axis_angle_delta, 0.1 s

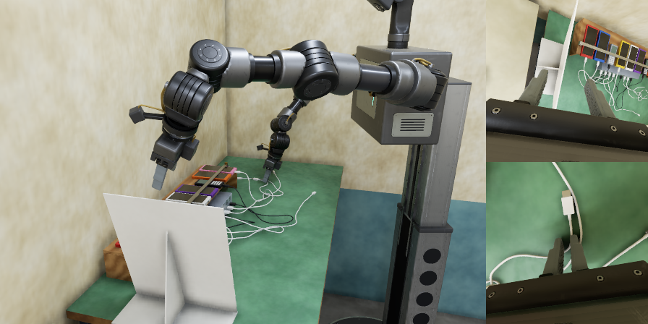R 432 -482 16, 29 -11 -95, -35 -94 0, 12. L 711 516 424, 33 -36 -87, -27 -92 28, 60. Base. Camera 543 1330 732, 0 -94 -33, -100 0 0

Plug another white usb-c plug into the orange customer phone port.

right position: 0.4 -0.1 2.3; rotation: 0.01 0.02 1.00 0.5; gripper: 3.0
left position: 0.0 0.0 0.0
base: 0.0 0.0 0.0
